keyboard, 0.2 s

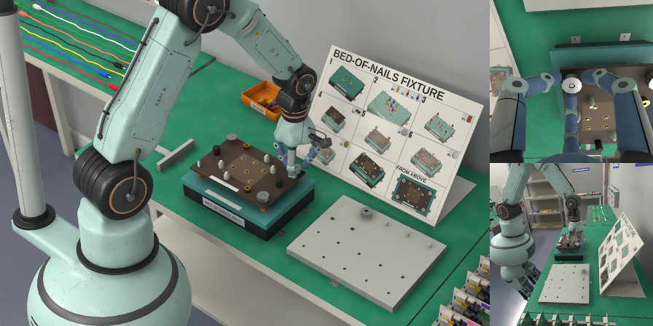R 59 1171 1386, 0 100 0, -96 0 -29, 32, tips 0 -24 146, 21 12 147, -21 12 146. Base. Camera 2081, -3 64 77, 100 5 0

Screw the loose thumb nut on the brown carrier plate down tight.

> q3 x1
